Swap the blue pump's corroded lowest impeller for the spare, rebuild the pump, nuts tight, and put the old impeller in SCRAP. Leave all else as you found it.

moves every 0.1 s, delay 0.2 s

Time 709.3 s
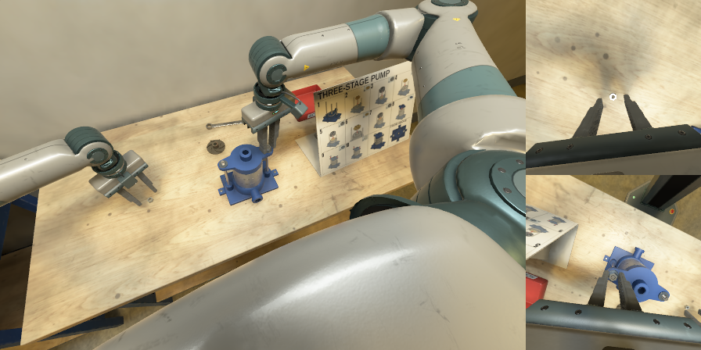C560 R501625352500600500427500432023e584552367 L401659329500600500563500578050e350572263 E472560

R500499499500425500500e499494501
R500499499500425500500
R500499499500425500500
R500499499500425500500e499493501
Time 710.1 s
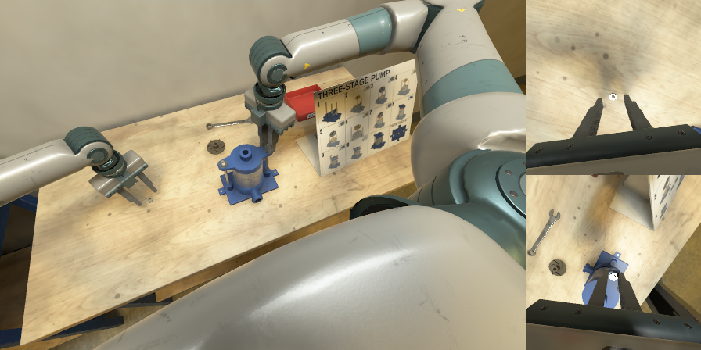C560 R501625352500600500574500433023e583548368 L401659329500600500563500578050e350572263 E472560

R500499499500425499500
R500499499500425499500
R500500499500425500500e498493501
R500499499500425500500
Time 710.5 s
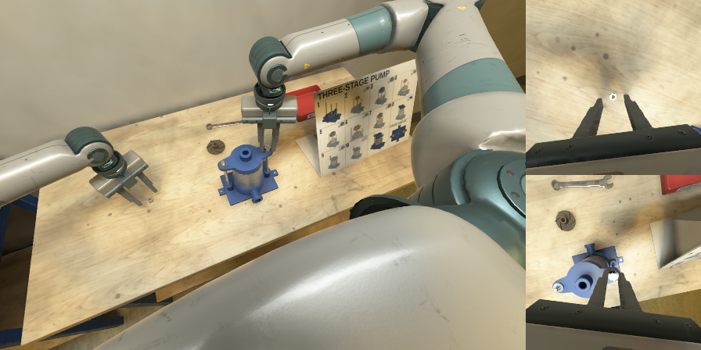C560 R501626352500600500600500510023e583548368 L400660329500600500563500578050e350572263 E472560

R500499499500425500500
R500499498500425500500
R500499498500426500500
R500499499500443500500e498496501
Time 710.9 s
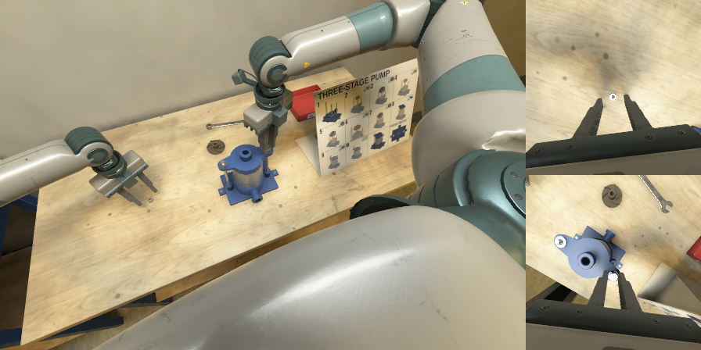C560 R501625352500600500560500580023e583545368 L401659329500600500563500578050e350572263 E472560

R500499499500466500500
hold
hold
hold
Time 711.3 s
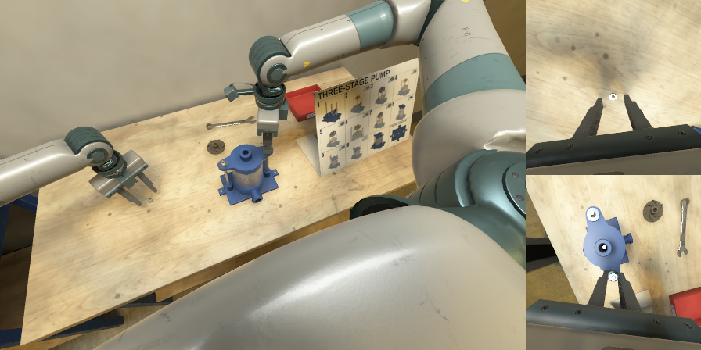C560 R501625352500600500506500600023e583544368 L401659329500600500563500578050e350572263 E472560

hold
R501499499501523500477
R501499499501546500500
R501499499500565500500e501504500
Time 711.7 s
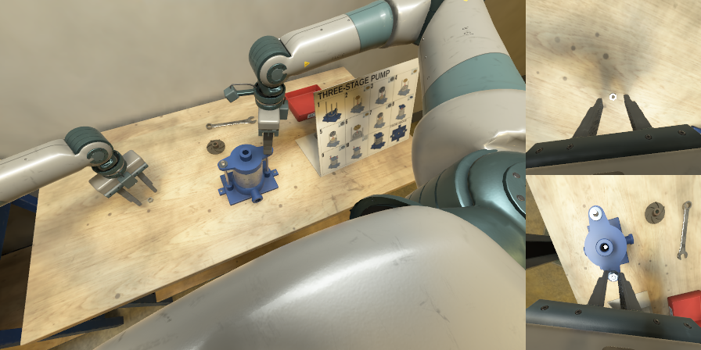C560 R501625352500600500504500600023e583544368 L401659329500600500563500578050e350572263 E472560

R500499499500572500500
R500499498500574500500
R500499498500575500500
R500499498500575500500e499506500
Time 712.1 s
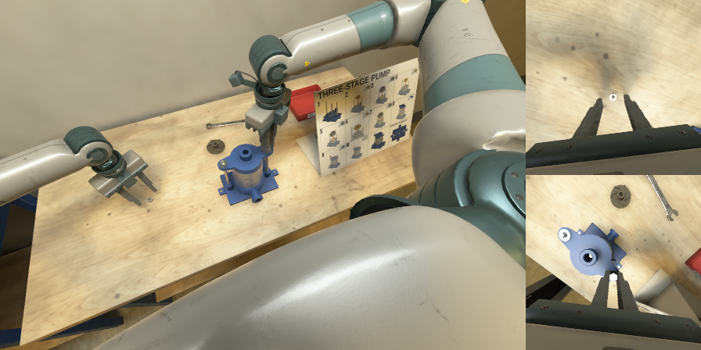C560 R501625352500600500566500575016e583545368 L401659329500600500563500578050e350572262 E472560

R500499498500575500500
R500499498500575500500e500504500
R500499498500575501500
R500499498500575501500e500504500
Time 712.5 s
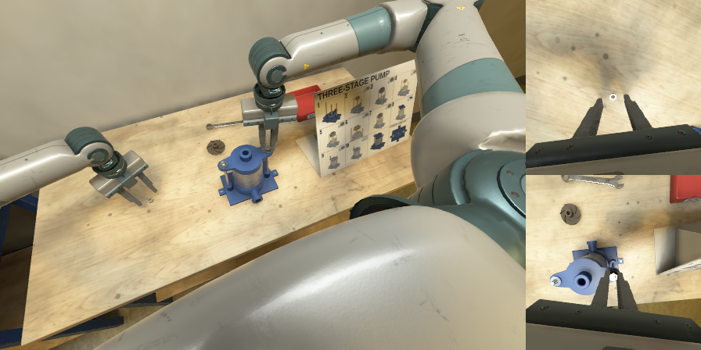C560 R501626352500600500600500502016e583548368 L400660328500600500563500578050e350572262 E472560

R500499498500575501500
R500499498500575500500
R500499498500575500500
R500499498500575500500e500503500
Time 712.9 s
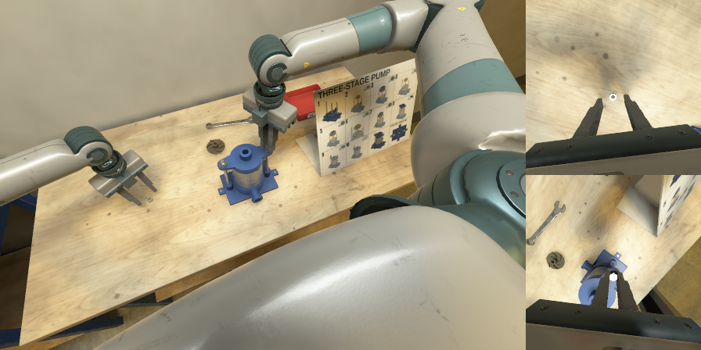C560 R501624352500600500569500428016e583547368 L401658329500600500563500578050e350571262 E472560

R500499499501575500500
R500499499501575500500
R500499499501575500500
R500499499501575500500e500506500
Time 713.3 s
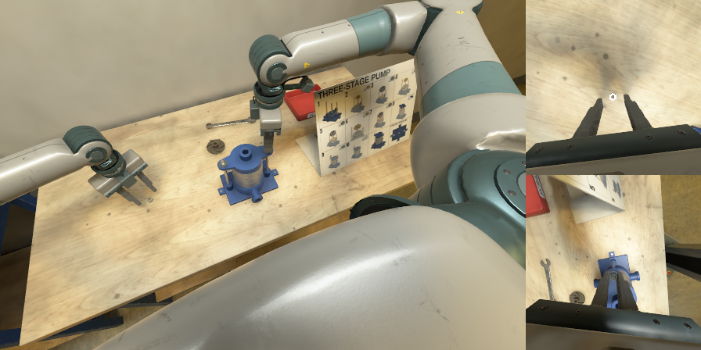C560 R501625352500600500493500400016e583550367 L400659329500600500563500578050e350572262 E472560

R500499499501575500500
R500499499501575500500
R500499499501575500500e499506500
R500499499501575500500
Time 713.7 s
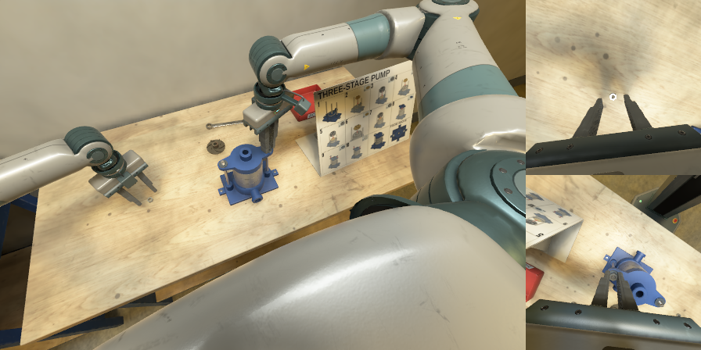C560 R501625352500600500422500438016e584552367 L401659329500600500563500578050e350572263 E472560

R500499499501575500500e498505500
R500499499501574500500
R500499499500557500500
R500499499500534500500
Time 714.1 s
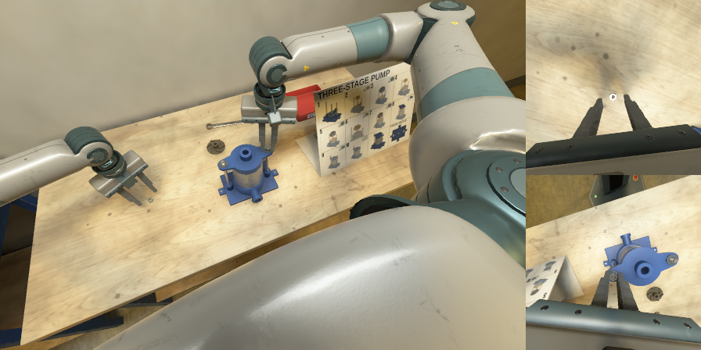C560 R501626352500600500401500515016e584554367 L401659329500600500563500578050e350572263 E472560

hold
hold
hold
hold
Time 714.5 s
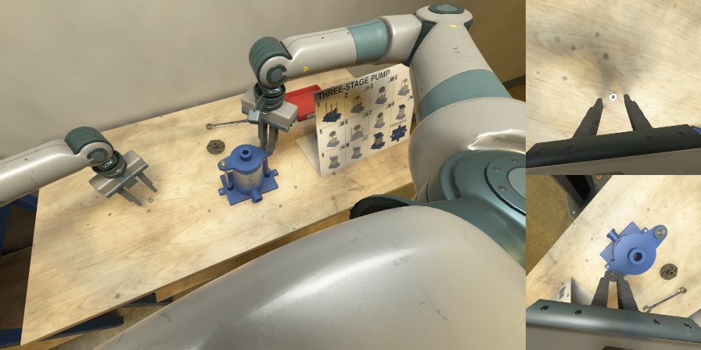C560 R501626352500600500415500552016e584555367 L401659329500600500563500578050e350572263 E472560

R500499499500477500510e499496501
R500499499500454500507
R500499499500436500500
R500499499500429500500e498495501
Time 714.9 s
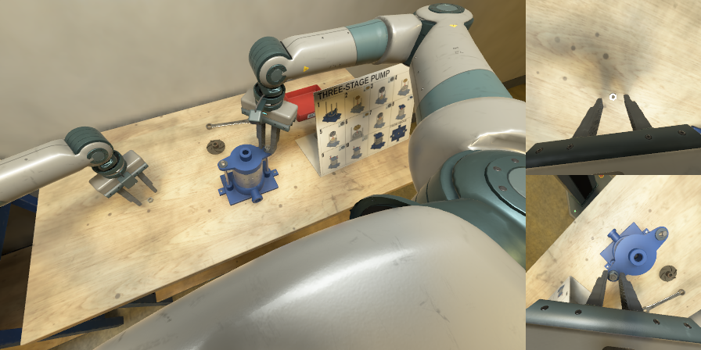C560 R501626352500600500410500543026e584555367 L401659329500600500563500578050e350572263 E472560

R500499499500426500500
R500499499500425500500e498494501
R500499499500425500500
R501499499500425500500e499493501
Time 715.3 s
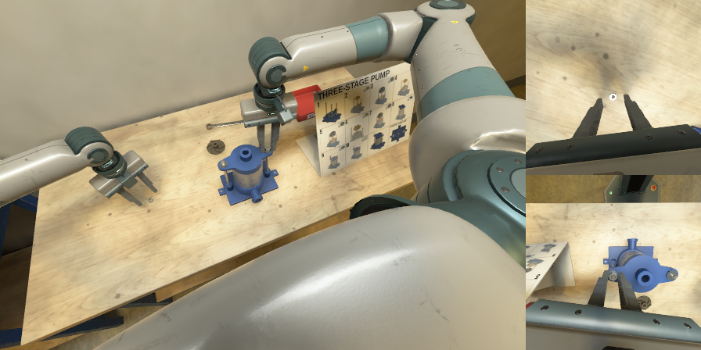C560 R501626352500600500405500468023e584554367 L401659329500600500563500578050e350572263 E472560

R501500498500425500500
R501499498500425500500
R500499499500425500500e499494501
R500499499500425500500
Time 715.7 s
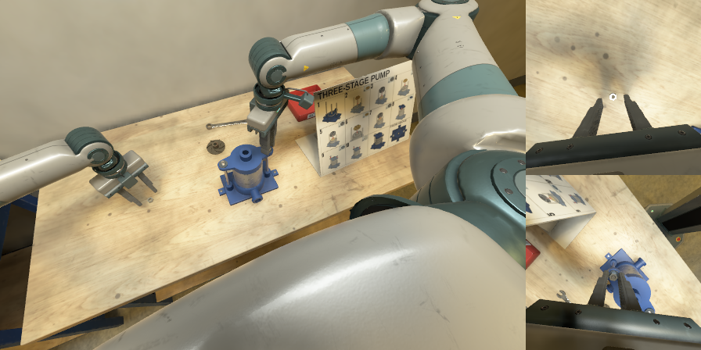C560 R501626352500600500460500408023e583551367 L401659329500600500563500578050e350572263 E472560

R500499499500425500500
R500499499500425500500e499493501
R500499499500425500500
R500499499500425500500
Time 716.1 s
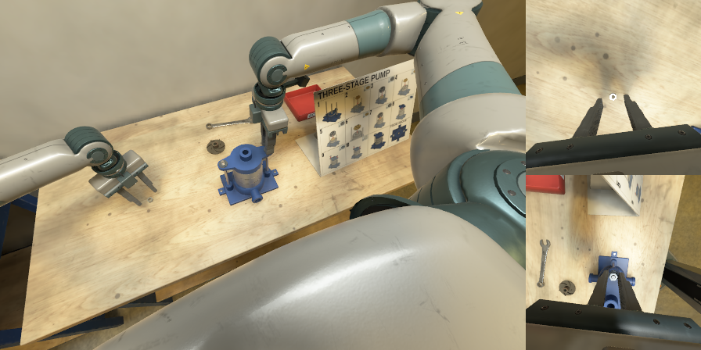C560 R501625352500600501541500409023e583550368 L401659329500600500563500578050e350572263 E472560

R500498499500425499500
R501499498500425499500e497495501
R501499498500425499500
R500499498500425500500
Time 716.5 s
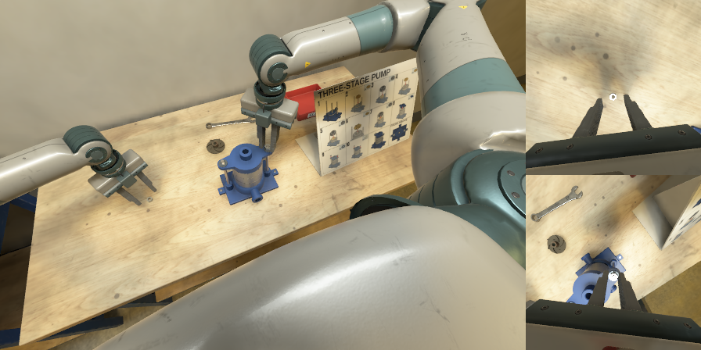C560 R501625352500600500595500469023e584547368 L401658329500600500563500578050e350571263 E472560

R500500499500425500500e499494501
R500499499500425500500
R500499499500425500500
R500499499500425499500
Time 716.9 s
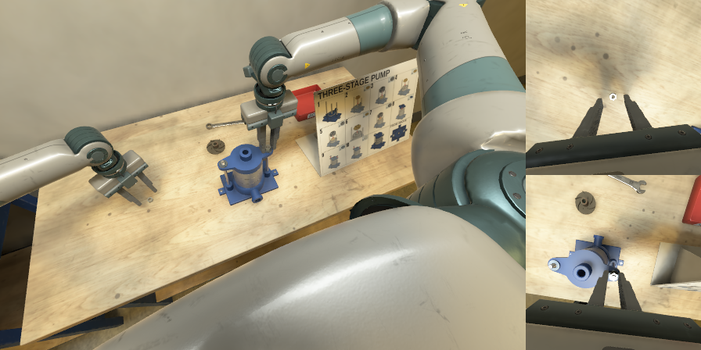C560 R501625352500600500587500549023e583546368 L401659329500600500563500578050e350572263 E472560

R500499499500426500500e497494501
R500499499500443500500
R500499499500466500500
hold
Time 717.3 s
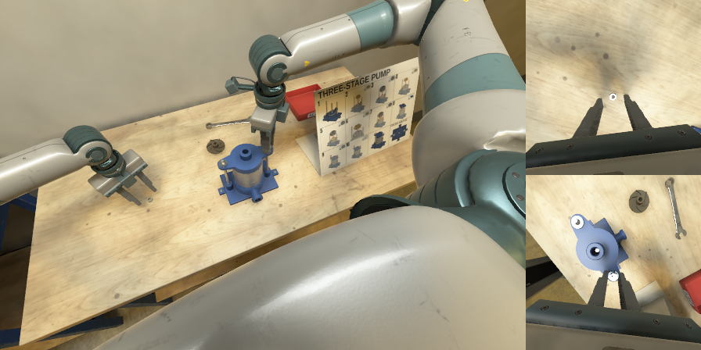C560 R501625352500600500524500597023e583544368 L401659329500600500563500578050e350572262 E472560

hold
hold
hold
R500499499501523500477 L500509499500500500480
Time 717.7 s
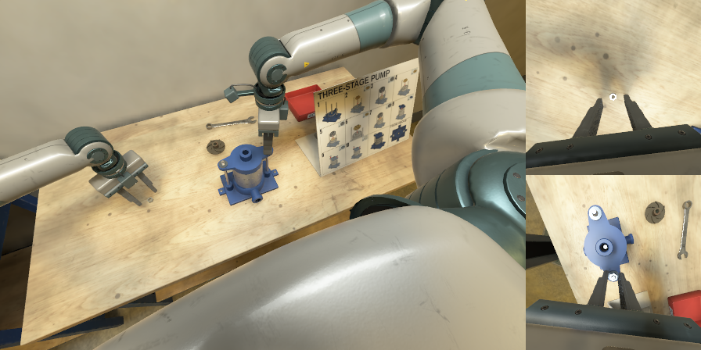C560 R501626352500600500504500600023e583544368 L401659329500600500563500578050e350572263 E472560

R501499499501547500500 L499518499
R501499499500566500500 L499523499
R500499499500573500500e499506500 L499520500
R500499499500575500500 L500513499
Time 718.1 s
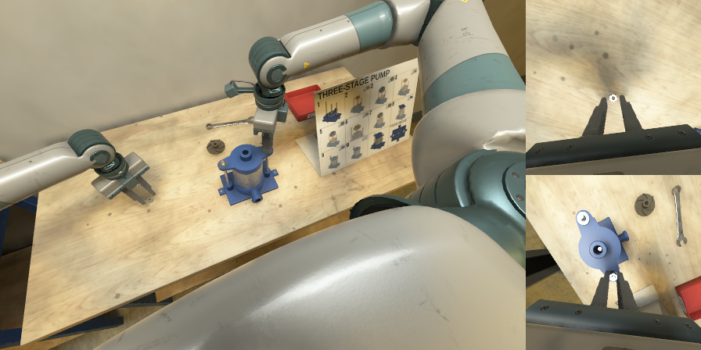C560 R501626352500600500532500595017e583544368 L400663328500600500563500578030e350573263 E472560

R500499498500576500500
R500499498500577500500e499505500
R500499498500577500500
R500499498501577500500
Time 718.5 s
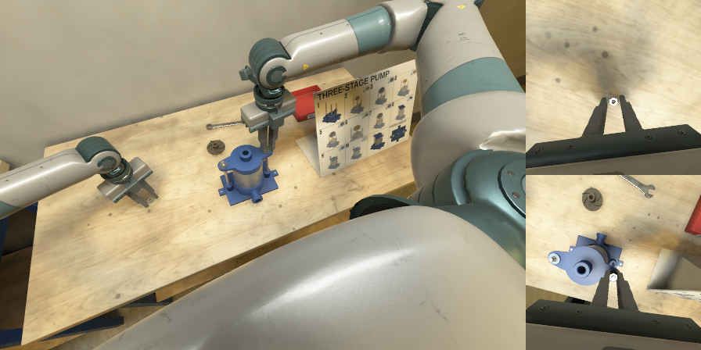C560 R501626352500600500591500541016e583547368 L400668328500600500563500578030e351577262 E472560

R500499498501576500500e500503501
R500499498501576501500 Le500500503
R500499498500576501500
R500499498500577501500
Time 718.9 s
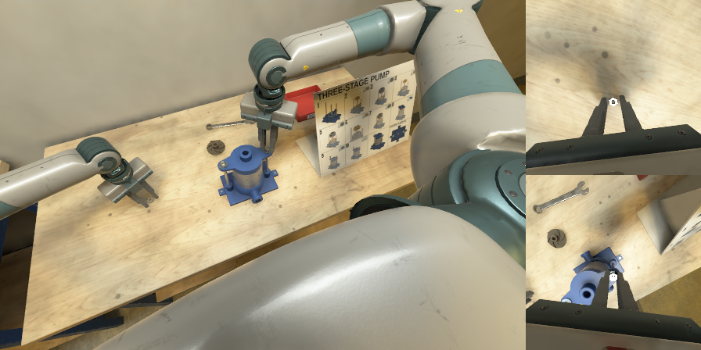C560 R501626352500600500591500459016e583548368 L400667328500600500563500578030e351576262 E472560

R500499498500577501500
R500499499500577501500
R500499499500577501500e500506499 L500499499
R500499499500577500500
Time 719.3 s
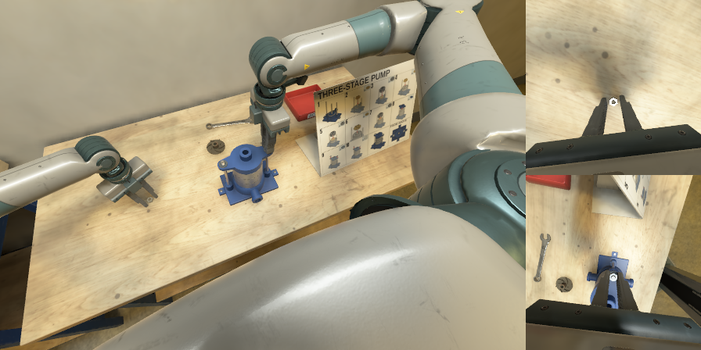C560 R501626352500600500529500404016e583549367 L400667329500600500563500578030e351575263 E472560

R500499499500576500500
R500499499500576500500
R500499499500576500500e499504500
R500499499500577500500
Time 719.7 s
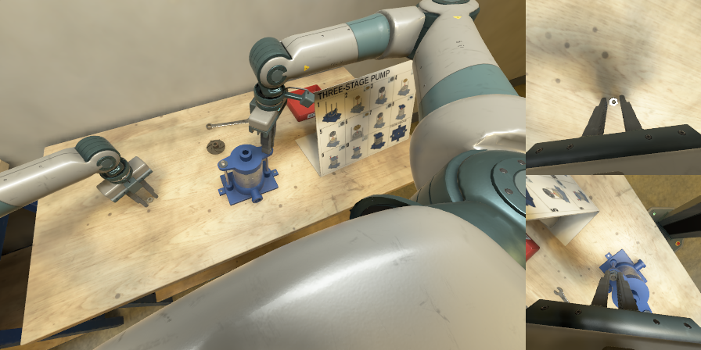C560 R501626352500600500448500415016e584551367 L400667329500600500563500578030e351576263 E472560

R500499499501573500500
R500499499501554500500
hold
hold
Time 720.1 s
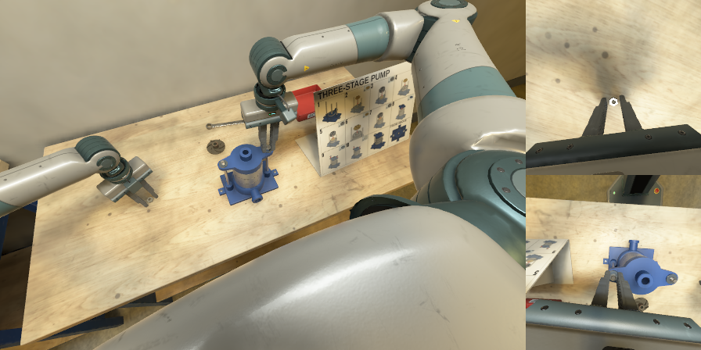C560 R501626352500600500402500480016e584553367 L400667329500600500563500578030e351576263 E472560

hold
hold
hold
R500499499500501500518 L500499499500500500470
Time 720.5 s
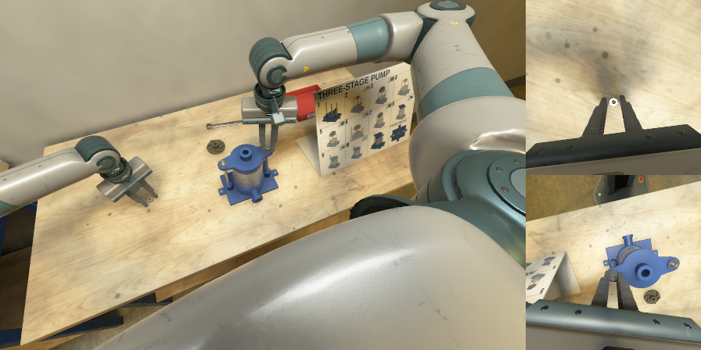C560 R501626352500600500400500498016e584554367 L400667329500600500563500578030e351575263 E472560

R500496499 L500497499
R500487499 L501487499
R499477501500501500500 L504474500
R493471510500507500500 L514457501500498501500
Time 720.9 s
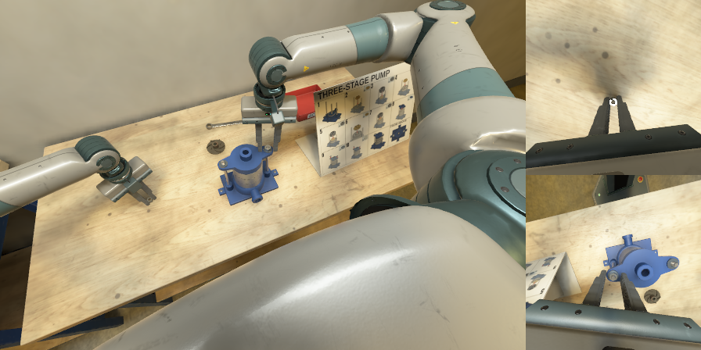C560 R501625352500600500400500498034e584554367 L400667329500600500563500578016e351575263 E472560

R487473522500515500500 L526446503500497501500
R479491536500523500500e483495506 L542443506500495500500
R474513545500529500500e476504507 L554447508499494500500
R470531552500532500500 L562451509499493500500
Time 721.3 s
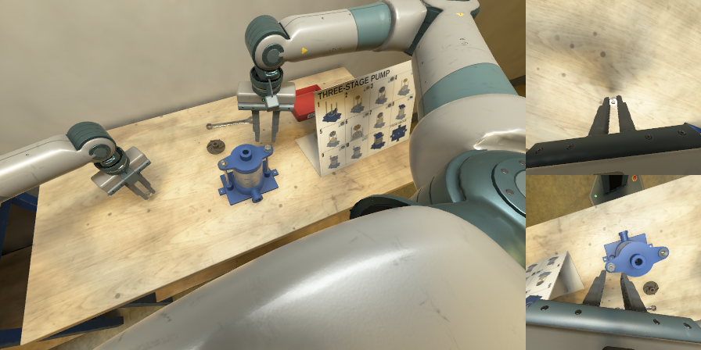C560 R498617356500600500400500508034e583550368 L405654330500600501561500579016e351571265 E472560

R469540555501534500500 L566453510499492500500e529481547
R468543557501536500500 L567453510500492500500
R467543557502536501500 L567453509500492500500
R467544557502537501500 L567454508500492499500
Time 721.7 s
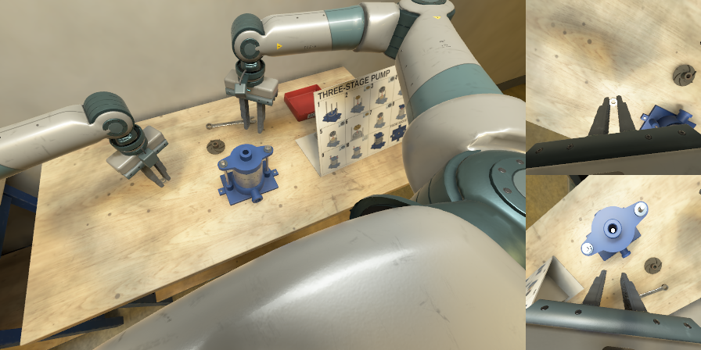C560 R489626372501600499409501542034e575553370 L424638332500600500555500584016e358565277 E472560

R466544557502536501500 L567454508500492499500
R466544557502537500500 L566454509500492499500
R466544557501536500500 L565456509500492500500
R467542556502536500500 L560463508500493500500
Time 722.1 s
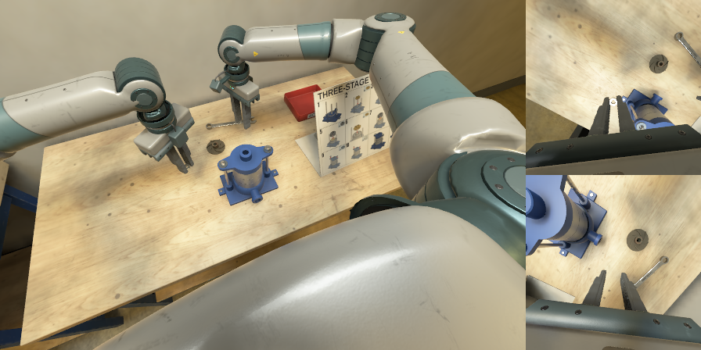C560 R478640391500600499433501574034e562561371 L446623335500600500547500588016e370559292 E472560

R469540553502534500500 L552475506500494500500
R475533543502528500500 L536496504e529497518
R480526532502521500500 L520515501
R488515519502513501500 L508525500
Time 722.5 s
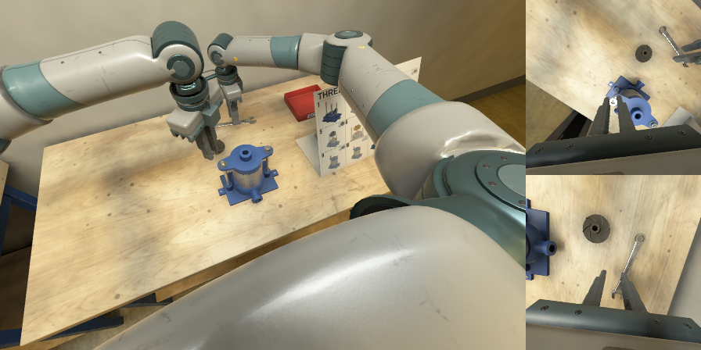C560 R468654409500600498466502594034e544569371 L464613338499600500540501592016e386552304 E472560

L503524498
L501516498
L501508498
R500499499501500500500
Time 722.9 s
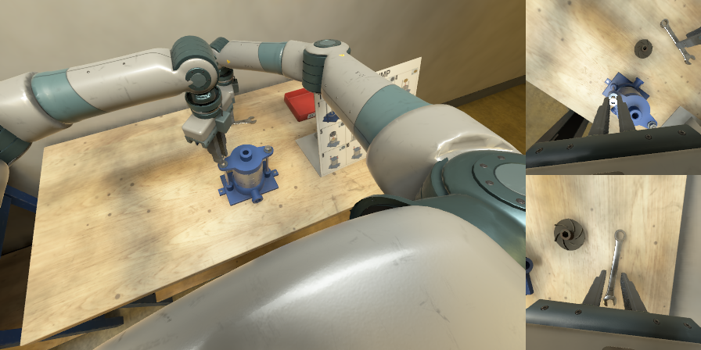C560 R465659416500600499481501598034e534572369 L468620339500600500539501592016e391555306 E472560

hold
hold
L499499499
hold
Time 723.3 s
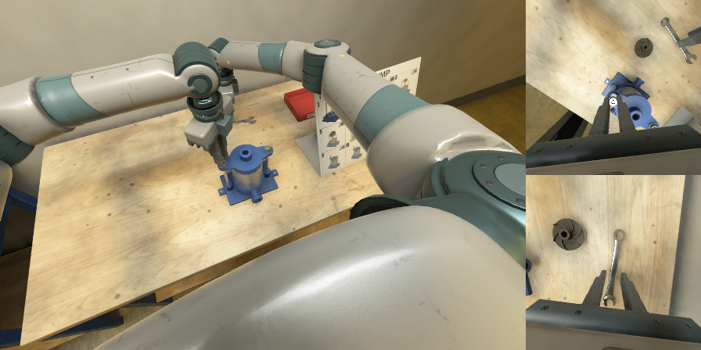C560 R465659416500600500481500598034e534572369 L468621339500600500539500592016e390557306 E472560

hold
R499498498 L499499498
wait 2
R499498498 L499502498
L499506497
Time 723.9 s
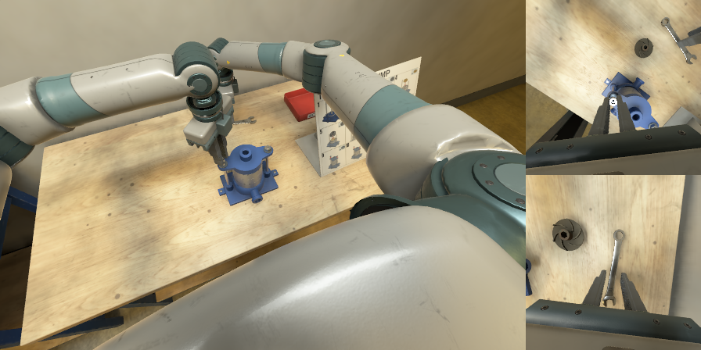C560 R464659416500600500481500598034e534572369 L468621339500600500539500592016e390557306 E472560

L499509497
L499509498
hold
L499503499501503500500
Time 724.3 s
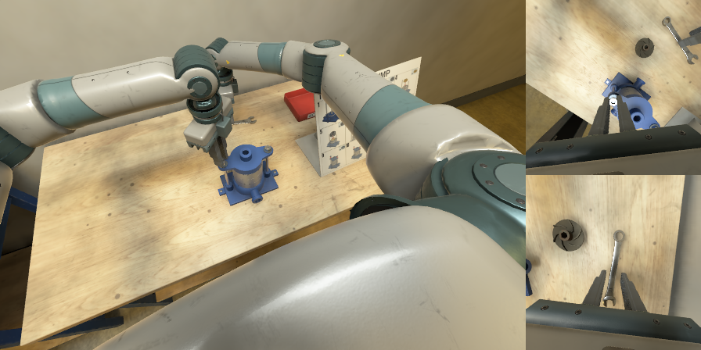C560 R464659416500600500481500598034e534572369 L468623338500600500539500592016e390558305 E472560

L499501498501522500500
L499500498500544500500
L499501498500562500500
L499501498500570500500e499489501
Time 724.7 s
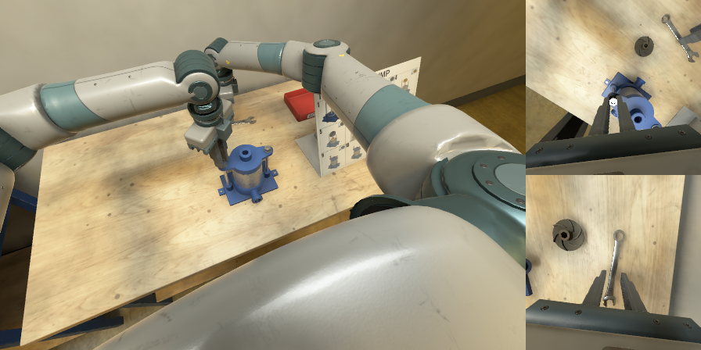C560 R464659416500600500481500598034e533572369 L468624338500600500544500590016e390559305 E472560

L498501498500573500500
L498501498500574501500
L498501498500575501500
L498500498500575501500
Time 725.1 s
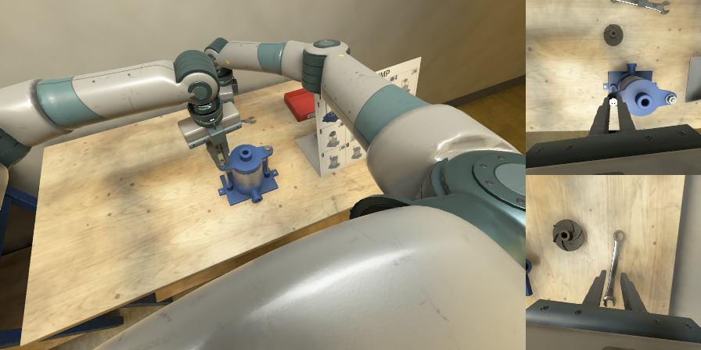C560 R464659416500600500481500598034e533572369 L468624338501600500592499539016e389556306 E472560

L498500498500575501500
L498501498501575501500
L498501498501575500500
L498501498500575500500e501493501
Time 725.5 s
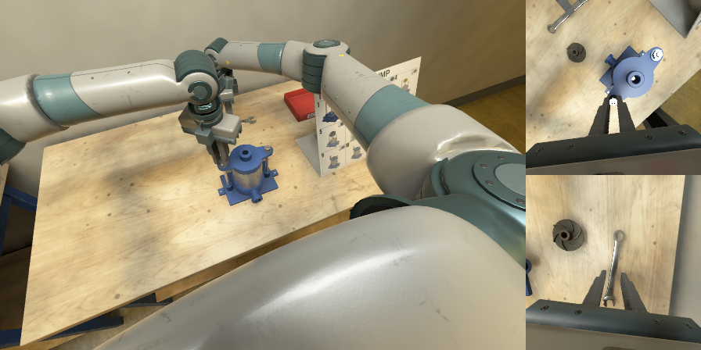C560 R464659416500600500481500598034e533572369 L468624338500600500591500460016e389554306 E472560

L498500498500574501500
L498500498500574501500
L498500498501575501500
L498500498501575501500
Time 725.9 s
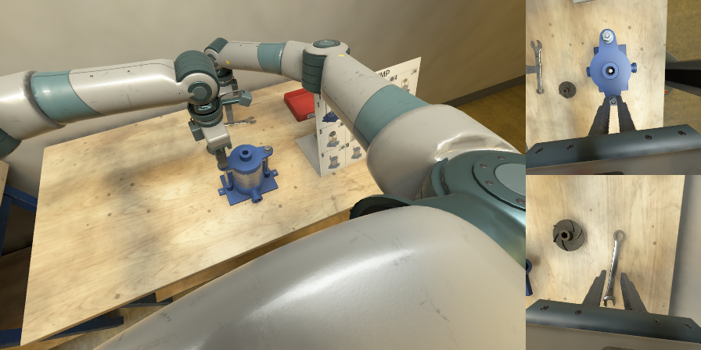C560 R464659416500600500481500598034e533572369 L468624338501600500533500405016e389552306 E472560

L498500498501575501500
L498500498500575501500e501494501
L498500498500575501500
L498500498500575500500
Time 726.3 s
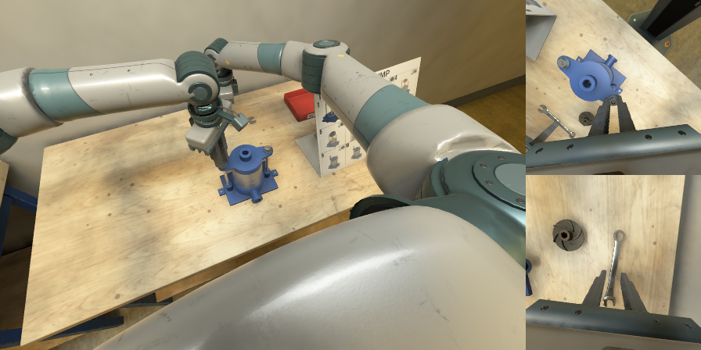C560 R464660416500600500481500598034e533573369 L468625338500600500453500412016e389550306 E472560

L498500498500574500500
L498500498500574500500e500496500
L498500498500574500500
L498500498500575501500
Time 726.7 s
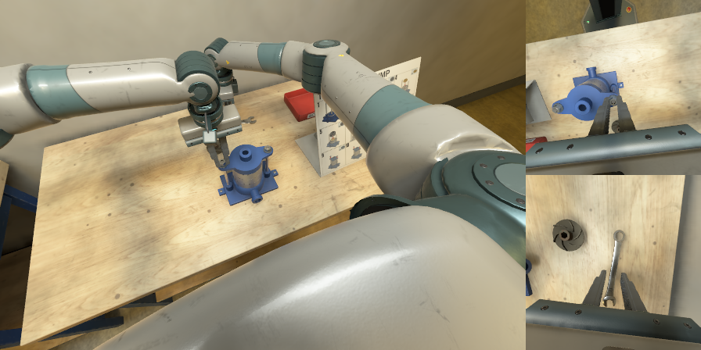C560 R464659416500600500481500598034e533572369 L468624338500600500403500474016e389548306 E472560

L498500498501575501500
L498500498500571500500
L498500498500552500500
L498500498500530500500
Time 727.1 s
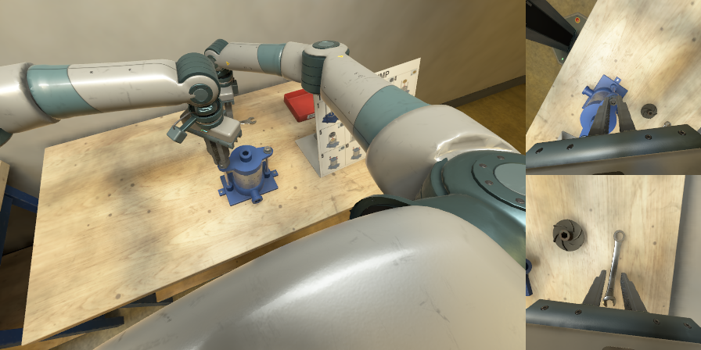C560 R464660416500600500481500598034e533573369 L468625338500600500415500553016e390548306 E472560

hold
hold
hold
hold
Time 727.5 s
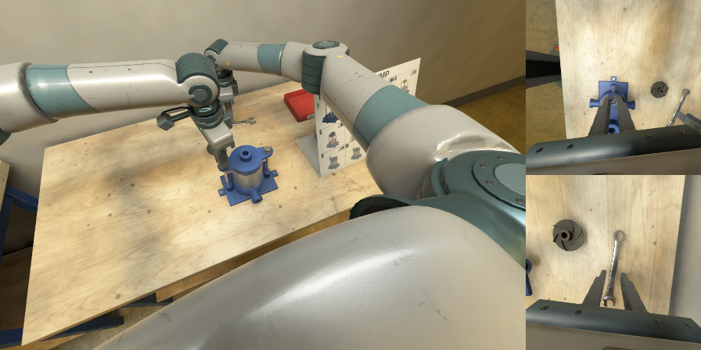C560 R464660416500600500481500598034e533573369 L468625338500600500446500584016e389547306 E472560

L499499498
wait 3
L499500498500477501510
L498500498500454501507
L499500498500435500500
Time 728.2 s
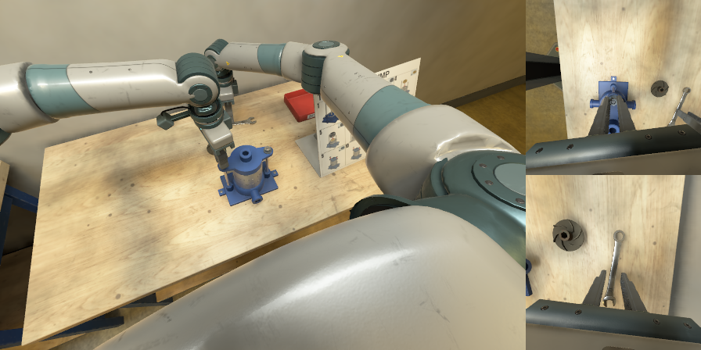C560 R464660416500600500481500598034e533573369 L468625338501600500447500585016e390547306 E472560

L499499499500428500500
L500499499500426500500e499506499
L500499499500425500500
L500499499500425500500
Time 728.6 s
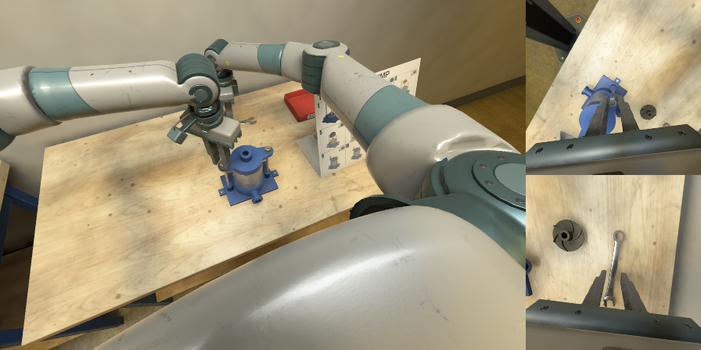C560 R464660416500600500481500598034e533573369 L468626338500600500405500533023e390549306 E472560

L500499498500425500500
L499499498500425500500e501507500
L500499498500425500500
L500499499500425500500
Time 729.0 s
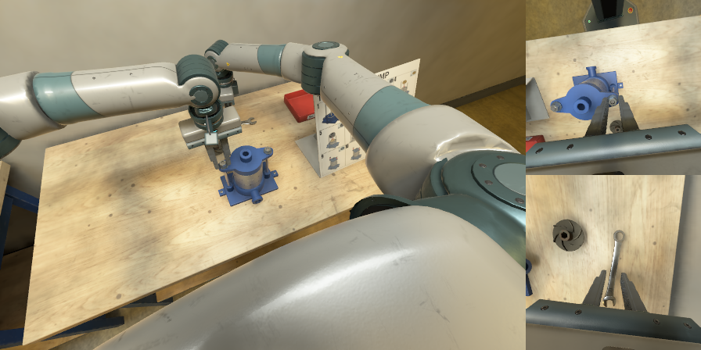C560 R464661416500600500481500598034e533573369 L468626338500600500412500452023e390552306 E472560

L500499499500425500500
L499499498500425500500e500507499
L499499498500425500500
L500499498500425500500
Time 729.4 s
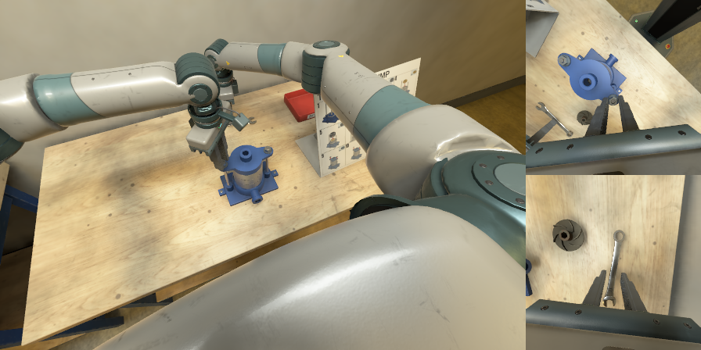C560 R464660416500600500481500598034e533573369 L468625338500600500476500403023e389553306 E472560

L500499499500425500500
L500499499500425500500e501506500
L500499498500425500500
L500499498500425500500
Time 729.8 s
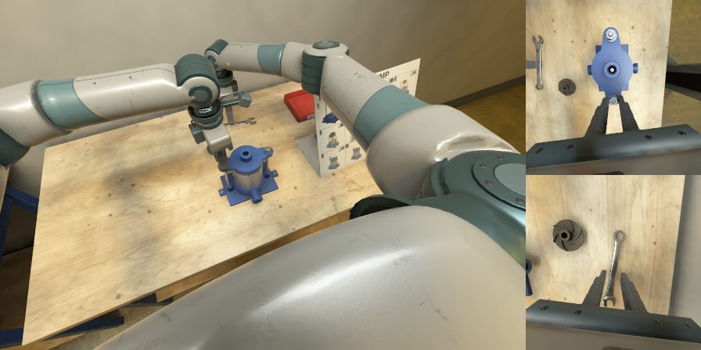C560 R464660416500600500481500598034e533573369 L468626338500600500555500417023e389556305 E472560

L500499498500425500500
L500499499500425500500
L499499499500425500500
L499499499500425500500
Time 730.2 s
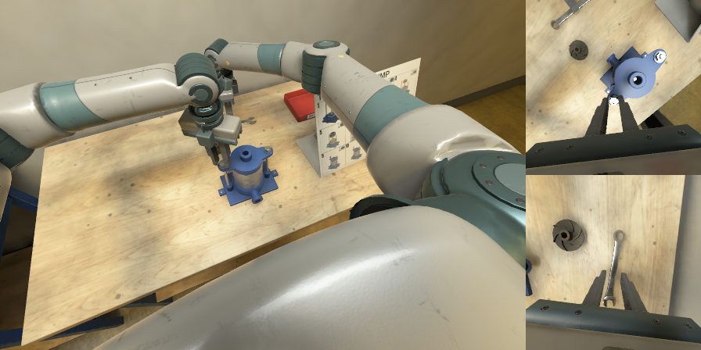C560 R464660416500600500481500598034e533573369 L468625338500600500599500485023e390558305 E472560

L500499498500425499500e500510498
L500499498500426499500
L500499498500443500500
L499499498500466500500
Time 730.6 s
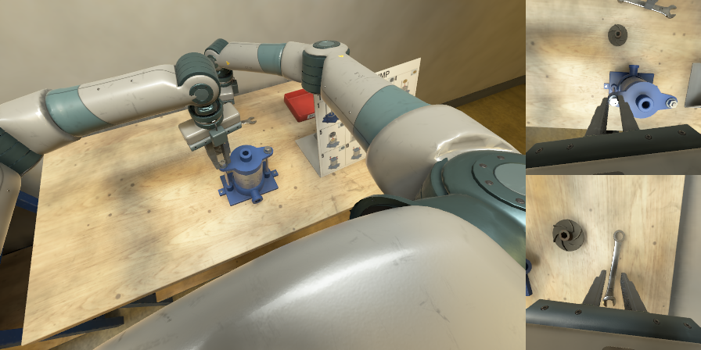C560 R464660416500600500481500598034e533573369 L468625338500600500578500563023e390562305 E472560

hold
hold
hold
hold
